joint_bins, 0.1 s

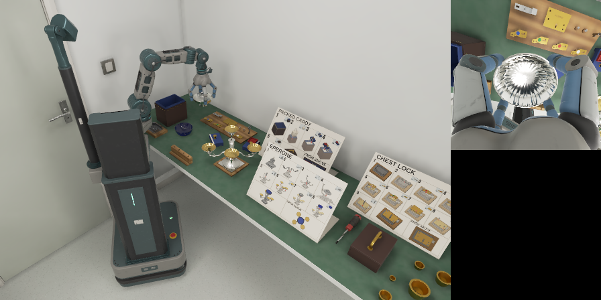R joints 31 45 14 89 -1 77 102, 302 -461 1046, 1 0 -100, -100 -5 -1, 115, tips 0 -67 157, 66 0 158, 0 67 158, -68 0 157. Torso joints 580. Base. Camera -1439 -217 2001, 77 -17 -62, -22 -98 0

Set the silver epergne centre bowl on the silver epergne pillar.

135 132 126 129 128 129 116 159 128 128 128 128 128 128 128 128 128 128 128 128 128 128 128 128
